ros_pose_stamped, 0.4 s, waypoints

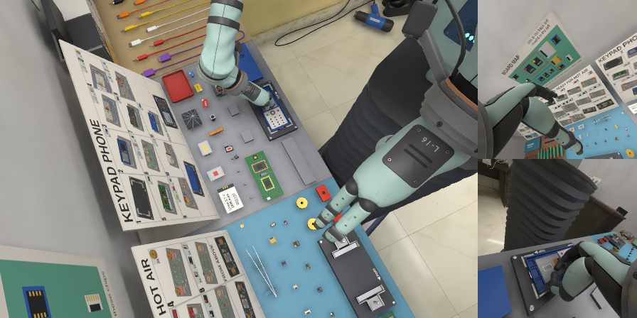R 263 -336 12, -27 -7 -96, -20 98 -2, 0, tips 15 30 90, 16 46 92, 5 37 60. L 471 -29 463, 0 0 -100, -100 0 0, 81, tips 13 10 103, 18 -89 104, 3 -90 105. Base. Camera 614 -52 799, -23 -25 -94, -71 70 -1
right_pose: {position: {x: 0.2628, y: -0.3360, z: 0.0124}, orientation: {x: 0.100, y: -0.985, z: 0.023, w: 0.139}}
right_gripper: {position: 0.0000}
right_thumb: {thumb_x: 0.0147, thumb_y: 0.0296, thumb_z: 0.0901}
right_index: {index_x: 0.0157, index_y: 0.0458, index_z: 0.0915}
right_middle: {middle_x: 0.0055, middle_y: 0.0365, middle_z: 0.0604}
left_pose: {position: {x: 0.4708, y: -0.0288, z: 0.4631}, orientation: {x: 0.707, y: -0.707, z: -0.001, w: 0.001}}
left_gripper: {position: 0.0806}
left_thumb: {thumb_x: 0.0127, thumb_y: 0.0103, thumb_z: 0.1033}
left_index: {index_x: 0.0178, index_y: -0.0890, index_z: 0.1043}
left_middle: {middle_x: 0.0034, middle_y: -0.0895, middle_z: 0.1053}
base: {forward: 0.0000, left: 0.0000, turn_left: 0.000}

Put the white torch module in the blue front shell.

right_pose: {position: {x: 0.2594, y: -0.3370, z: 0.0185}, orientation: {x: 0.079, y: -0.987, z: 0.019, w: 0.140}}
right_thumb: {thumb_x: 0.0154, thumb_y: 0.0316, thumb_z: 0.0893}
right_index: {index_x: 0.0158, index_y: 0.0452, index_z: 0.0912}
right_middle: {middle_x: 0.0054, middle_y: 0.0365, middle_z: 0.0601}
left_pose: {position: {x: 0.4707, y: -0.0287, z: 0.4632}, orientation: {x: 0.707, y: -0.707, z: -0.001, w: 0.001}}
